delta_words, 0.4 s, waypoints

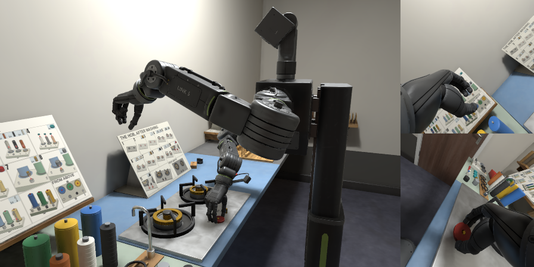R 64 520 985, 3 100 -2, -65 0 -76, 37, tips 13 13 104, 20 63 105, 5 64 105, -8 35 50, -18 34 45. L -205 149 827, -29 94 20, 76 35 -55, 22, tips 13 -22 104, 20 -56 105, 5 -56 105, -8 -34 55, -18 -33 50. Base. Camera 555, 0 21 98, 100 0 0

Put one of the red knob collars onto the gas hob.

R down 10 close 14t501506499i500497499m500497499r500500500l501499501 L right 0 tipaway 0 open 1t500501500m500500499r500500500l500500500 B500500500
